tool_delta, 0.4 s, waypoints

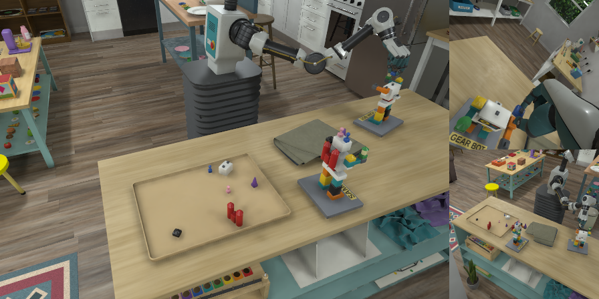R 706 553 1232, 2 100 -1, 58 -2 -82, 7, tips 16 33 124, 16 65 125, 7 45 63, -10 43 56, -22 42 51. Base. Camera 833, 0 62 79, 100 1 0

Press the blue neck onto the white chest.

R503500501500500500493t502513496i502487496m500500500r500500500l501499501 B500500500
